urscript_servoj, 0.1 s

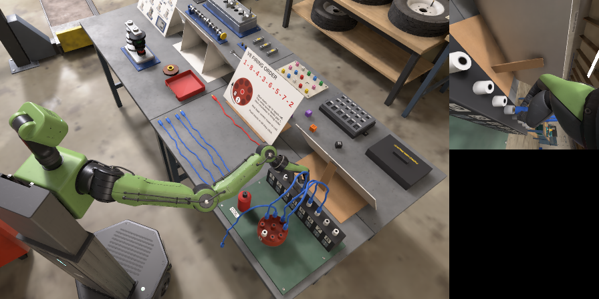R joints 37 65 56 -75 4, 381 -811 975, -49 -49 -72, 62 -78 10, 3, tips 15 33 124, 16 58 125, 7 45 63, -10 44 56. Torso joints 599. Base. Camera -312 -733 2113, 55 20 -81, 34 -94 0
servoj([0.6489, 1.1313, 0.9831, -1.3132, 0.0775])
rq_move(247)
set_thumb([0.015, 0.033, 0.124])
set_index([0.016, 0.058, 0.125])
set_middle([0.007, 0.045, 0.063])
set_ring([-0.010, 0.044, 0.056])
set_torso([0.599])
set_base([0.000, 0.000, 0.0000])

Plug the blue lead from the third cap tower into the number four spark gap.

servoj([0.6481, 1.1277, 0.9706, -1.3008, 0.0791])
rq_move(255)
set_thumb([0.022, 0.072, 0.103])
set_index([0.024, 0.020, 0.101])
set_base([0.000, 0.000, -0.0004])
